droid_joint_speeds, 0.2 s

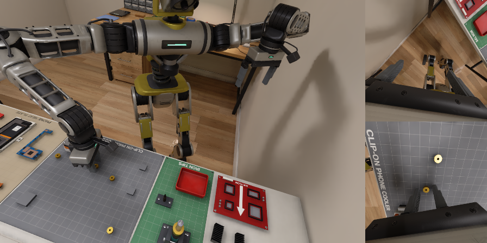R joints 103 73 -121 113 -94 72 -32, 374 -343 24, 0 0 -100, 95 -32 0, 32. L joints 129 62 -101 124 -61 100 -117, 319 231 260, 0 0 -100, -1 -100 0, 110. Torso joints 382. Base. Camera 741 -228 571, -64 31 -70, 32 94 13

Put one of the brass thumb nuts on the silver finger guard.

[0.36, -0.07, -0.42, 0.00, 0.09, -0.12, 0.01, 0.71, 0.06, -0.03, 0.04, -0.07, 0.07, 0.07, -0.01, 0.00, -0.034, 0.000, 0.000, 0.00]
